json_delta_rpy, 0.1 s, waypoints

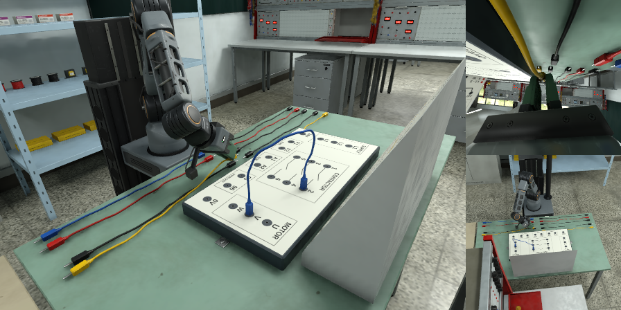R 413 -49 62, 10 71 -70, -97 -7 -21, 12. Base. Camera 906 -589 431, -59 66 -46, 76 64 -5

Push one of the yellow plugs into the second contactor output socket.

{"arm": {"position": {"x": 10.9, "y": -0.5, "z": 16.5}, "rotation": {"roll": -10.2, "pitch": 0.6, "yaw": 4.8}, "grip": 0.00}}
